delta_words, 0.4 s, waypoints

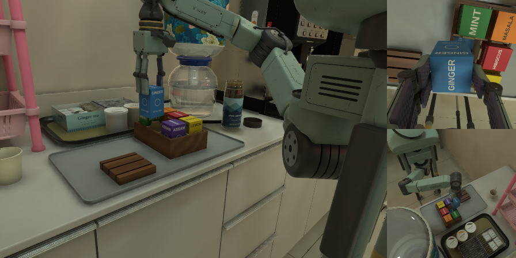R -115 127 727, 0 100 0, 65 0 76, 51. Base. Camera 320, 2 33 95, 100 -5 0

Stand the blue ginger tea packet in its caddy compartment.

R right 25 away 20 cw 8 close 2 B499500500
